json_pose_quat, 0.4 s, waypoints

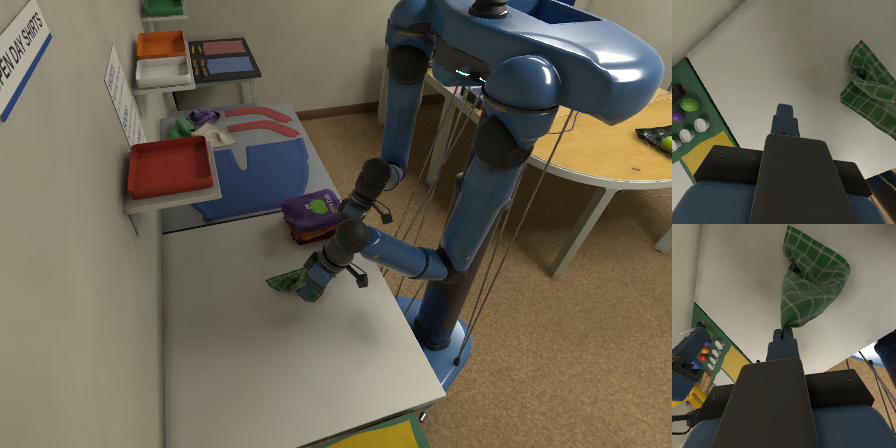R 343 25 230, 46 14 -87, -59 -69 -42, 2. L 487 175 230, 47 -11 -88, -63 -73 -25, 0. Base. Camera 621 760 1023, -25 -69 -68, -95 31 3
{"right": {"position": [0.343, 0.025, 0.230], "rotation": [0.158, -0.898, 0.363, -0.194], "gripper": 0.002}, "left": {"position": [0.487, 0.175, 0.230], "rotation": [0.040, -0.897, 0.365, -0.246], "gripper": 0.000}, "base": [0.000, 0.000, 0.000]}

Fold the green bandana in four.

{"right": {"position": [0.343, 0.025, 0.268], "gripper": 0.000}, "left": {"position": [0.487, 0.175, 0.267]}}
